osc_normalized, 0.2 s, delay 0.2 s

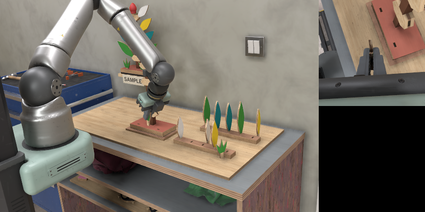R 420 -41 121, 16 55 -82, 96 -27 0, 5. Base. Camera -467 -902 593, 70 63 -33, 65 -76 -8

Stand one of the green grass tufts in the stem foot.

[0.073, 0.027, -0.049, -0.002, 0.004, 0.157, 1.00, 0.000, 0.000, 0.000]
